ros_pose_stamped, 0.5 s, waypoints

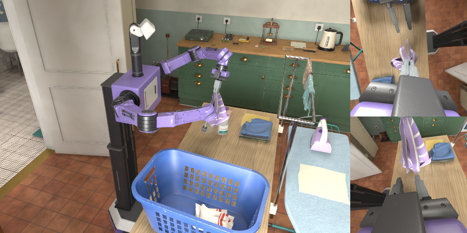R 495 -11 1149, -10 82 -57, 99 12 0, 35. L 498 117 1244, -11 -32 -94, -95 31 0, 3. Base. Camera 761 -1435 2032, -27 80 -53, 95 31 -1
right_pose: {position: {x: 0.4948, y: -0.0113, z: 1.1491}, orientation: {x: -0.586, y: -0.663, z: -0.308, w: 0.349}}
right_gripper: {position: 0.0350}
left_pose: {position: {x: 0.4981, y: 0.1166, z: 1.2440}, orientation: {x: 0.579, y: -0.797, z: 0.102, w: 0.141}}
left_gripper: {position: 0.0029}
base: {forward: 0.0000, left: 0.0000, turn_left: 0.000}

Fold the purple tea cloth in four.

right_pose: {position: {x: 0.4928, y: 0.0451, z: 1.1329}, orientation: {x: -0.608, y: -0.640, z: -0.324, w: 0.339}}
right_gripper: {position: 0.0320}
left_pose: {position: {x: 0.4984, y: 0.1169, z: 1.2441}, orientation: {x: 0.579, y: -0.797, z: 0.102, w: 0.141}}
left_gripper: {position: 0.0059}
